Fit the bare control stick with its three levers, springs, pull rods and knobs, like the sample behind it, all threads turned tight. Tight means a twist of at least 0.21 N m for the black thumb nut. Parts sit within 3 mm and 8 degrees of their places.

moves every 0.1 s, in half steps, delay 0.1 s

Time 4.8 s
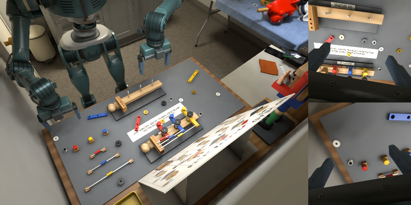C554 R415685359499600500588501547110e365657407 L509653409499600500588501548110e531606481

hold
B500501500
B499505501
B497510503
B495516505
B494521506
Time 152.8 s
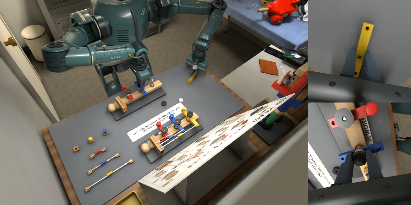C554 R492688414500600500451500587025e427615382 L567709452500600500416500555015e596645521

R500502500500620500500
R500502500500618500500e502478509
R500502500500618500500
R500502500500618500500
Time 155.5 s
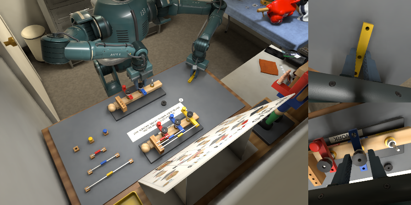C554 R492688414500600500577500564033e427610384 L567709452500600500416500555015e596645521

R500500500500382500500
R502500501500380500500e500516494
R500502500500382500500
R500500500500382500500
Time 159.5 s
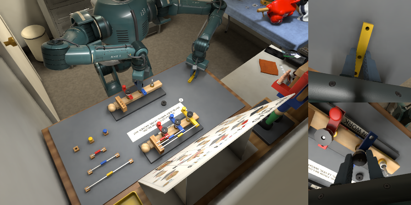C554 R492688414500600500514500599026e427613383 L567709452500600500416500555015e596645521

R502502501501620498500e502480509
R502502501500618500500
R502502501502618501500e503476511
R502502501500618500500
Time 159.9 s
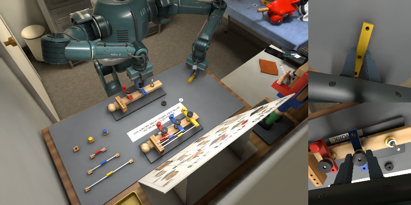C554 R492688414500600500590500544026e428608385 L567709452500600500416500555015e596645521

R502502501500618500500
R500502500500620500500e504474514
R500502500500612500500
R500502500500568500500
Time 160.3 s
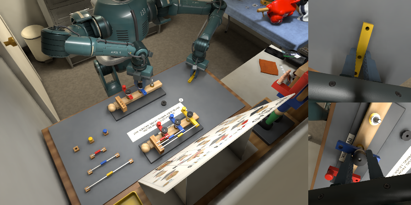C554 R492688414500600500591500459026e429603388 L567709452500600500416500555015e596645521

R500502500500526500500
hold
hold
R500502500500450500510
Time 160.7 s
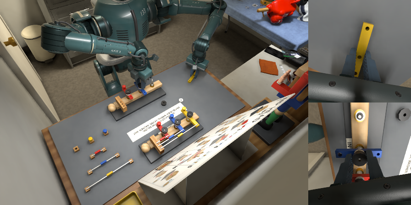C554 R492688414500600500574500433026e429601389 L567709452500600500416500555015e596645521

R500502500500402500507e495520488
R500500500500382500500
R500500500500382500500
R501500498500382500500e496524486
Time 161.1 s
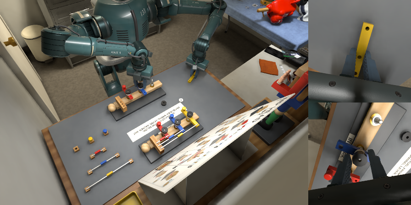C554 R492688414500600500598500483033e428605387 L567709452500600500416500555015e596645521

R501500498500380500500
R502500501500382500500e498518491
R500500500500382500500
R500500500500384500500
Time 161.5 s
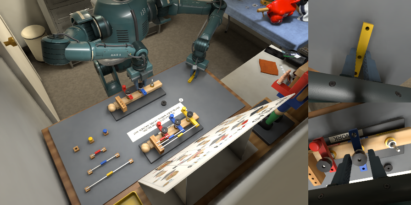C554 R492688414500600500576500565033e428610384 L567709452500600500416500555015e596645521

R500500500500382500500e497522491
R500500500500380500500
R500500500500382500500e499514496
R500502500500382500500
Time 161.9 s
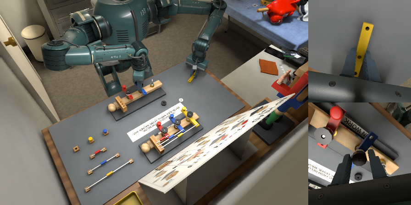C554 R492688414500600500500500600033e427615382 L567709452500600500416500555015e596645521

R502500501500382500500e500516494
R500500500500382500500
R500500500500382500500e499512496
R500500500500382500500
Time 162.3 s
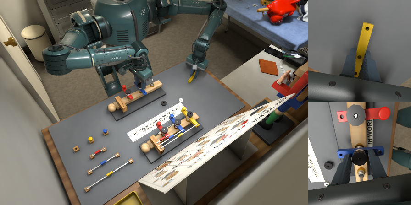C554 R492688414500600500431500572033e427618381 L567709452500600500416500555015e596645521

R501500498500382500500
R501500498500382500500e499514496
R500500500500382500500
R502500501501382498500e499510498
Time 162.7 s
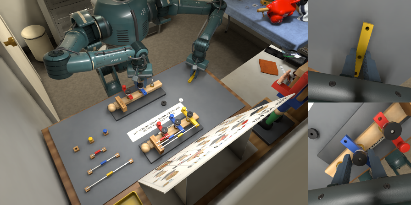C554 R492688414500600500401500484033e427622380 L567709452500600500416500555015e596645521

R500502500501382498500
R500500500498382499500
R500500500498382499500e501510498
R500500500500382500500
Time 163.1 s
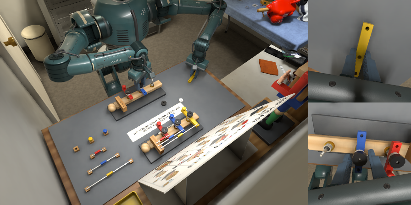C554 R492688414500600500440500420033e426625379 L567709452500600500416500555015e596645521

R500500500500388500500
R500500500500430500500
R500502500500474500500
hold
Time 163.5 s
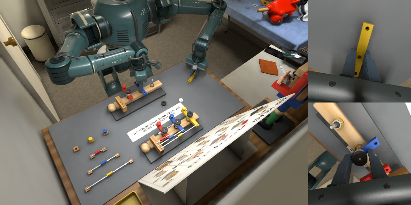C554 R492688414500600500519500402033e426627379 L567709452500600500416500555015e596645521

hold
R500500500500548500467e499488502
R500500500500598500500
R500500500502616501500e501484504
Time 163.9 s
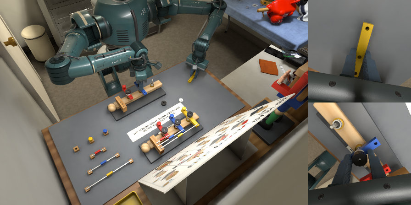C554 R492688414500600500508500400028e426626379 L567709452500600500416500555015e596645521

R500500500502618501500
R500500500500620500500
R500500500500620500500e503484505
R502500501500618500500
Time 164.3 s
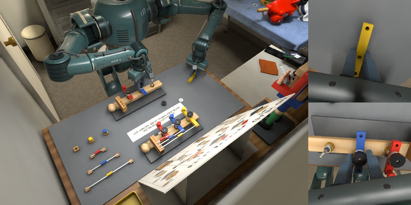C554 R492688414500600500429500429027e426624379 L567709452500600500416500555015e596645521

R502500501500618500500
R502500501500618500500e501488502
R502500501500616500500
R502500501500618500500e501482504
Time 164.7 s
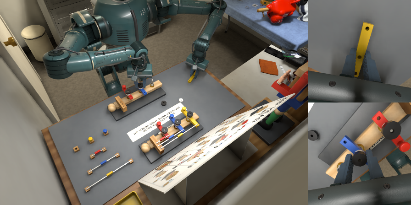C554 R492688414500600500400500508027e427621380 L567709452500600500416500555015e596645521

R502500501502620501500
R502500501502620501500e500480506
R502500501500620500500
R502500501500618500500
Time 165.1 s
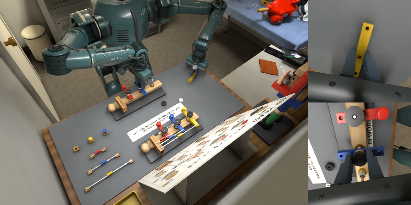C554 R492688414500600500433500575027e427617381 L567709452500600500416500555015e596645521

R502500501500618500500e502480507
R502500501500618500500
R502500501500620500500
R502500501500618500500e502482507
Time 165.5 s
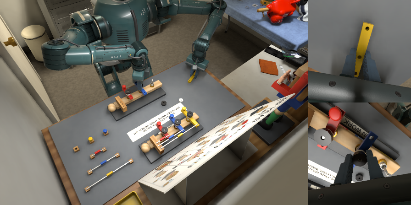C554 R492688414500600500525500597027e427613383 L567709452500600500416500555015e596645521

R502500501500616500500
R502500501500618500500e503474511
R502500501500618500500
R502500501500620500500
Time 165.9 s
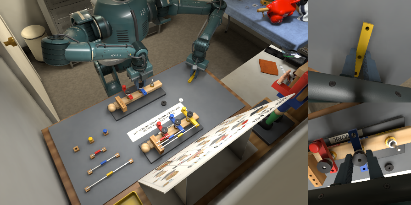C554 R492688414500600500590500544027e428609385 L567709452500600500416500555015e596645521

R500500500500620500500e504474514
R500500500500620500500
R500500500500612500500
R500500500500570500500
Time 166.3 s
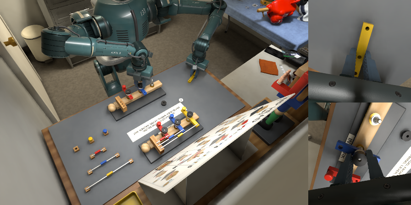C554 R492688414500600500591500459027e429604387 L567709452500600500416500555015e596645521

R500500500500526500500
hold
hold
R500500500500450500510e501504498
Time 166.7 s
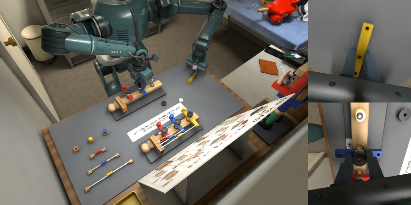C554 R492688414500600500574500433027e429603388 L567709452500600500416500555015e596645521

R500500500500402500506
R500500500500382500500
R500500500500382500500e496526486
R500500500500384500500
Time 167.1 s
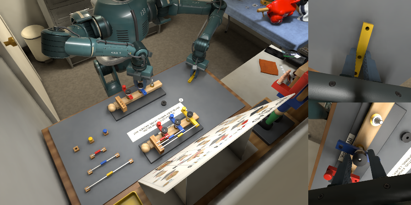C554 R492688414500600500596500473033e428606386 L567709452500600500416500555015e596645521

R500500500500382500500e498520491
R501500498500380500500
R502500499500380500500
R500500500500382500500e498520491
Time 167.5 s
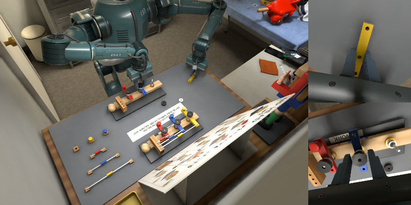C554 R492688414500600500577500564033e427610384 L567709452500600500416500555015e596645521

R500500500500382500500
R500500500500382500500e498516493
R502502501500380500500
R500502500500380500500e499516496
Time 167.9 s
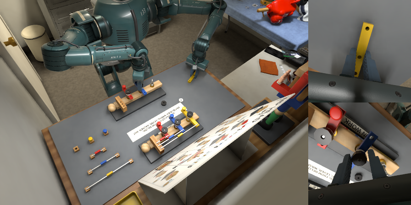C554 R492688414500600500501500600033e427615382 L567709452500600500416500555015e596645521

R500500500500382500500
R500500500500384500500
R500500500500382500500e501512496
R500500500500382500500
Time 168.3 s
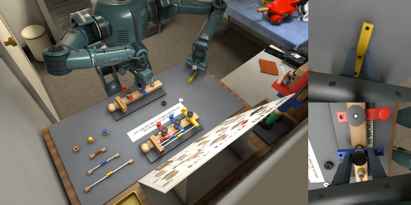C554 R492688414500600500431500572033e427619381 L567709452500600500416500555015e596646521

R500500500500382500500
R500500500501382498500e501514498
R501500498501382498500
R500500500498382499500
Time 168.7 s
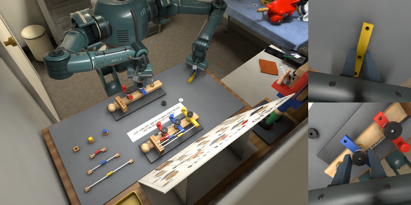C554 R492688414500600500401500483033e427622380 L567709452500600500416500555015e596645521

R500500500498384499500e501510498
R502500501500382500500
R500500500500382500500
R500500500500382500500e499508498
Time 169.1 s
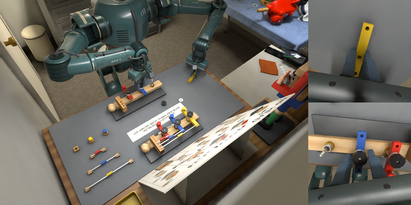C554 R492688414500600500440500420033e426624379 L567709452500600500416500555015e596646521

R500500500500390500500
R500500500500430500500
R501502498500474500500
hold
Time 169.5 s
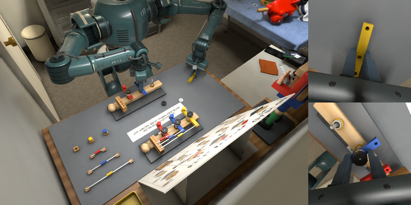C554 R492688414500600500516500401033e426627379 L567709452500600500416500555015e596645521

hold
R500500500500550500467
R500500500500598500500e499488502
R500500500500616500500
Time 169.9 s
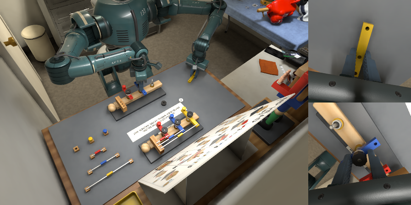C554 R492688414500600500508500400028e426627379 L567709452500600500416500555015e596645521

R500500500500618500500e501484504
R500500500500618500500
R500500500500620500500
R500500500502618501500e501484504
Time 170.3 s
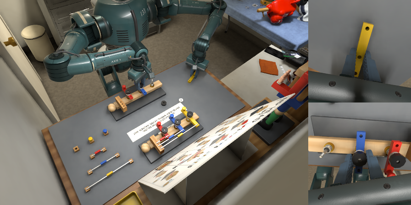C554 R492688414500600500429500429027e426624379 L567709452500600500416500555015e596646521

R502500501502618501500
R502500501500618500500
R502500501500620500500e503484505
R502500501500618500500
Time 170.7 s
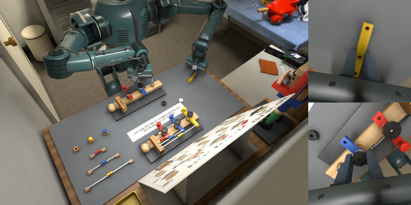C554 R492688414500600500400500508027e426621380 L567709452500600500416500555015e596645521

R502500501500618500500
R502500501500618500500e503484505
R502500501500618500500
R502500501500618500500e502480507
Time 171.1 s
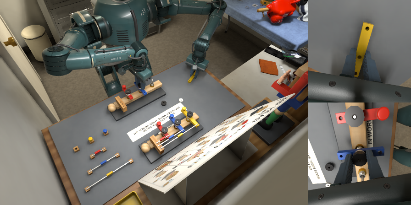C554 R492688414500600500442500581027e427618381 L567709452500600500416500555015e596645521

R502500501500620500500
R502500501500618500500
R502500501500618500500e502480507
R502500501500618500500
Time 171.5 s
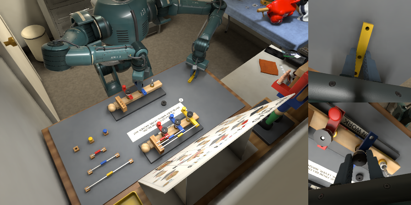C554 R492688414500600500524500597027e427614382 L567709452500600500416500555015e596646521

R502500501500618500500e503478509
R502500501500618500500
R502500501500618500500e502476509
R502500501500618500500
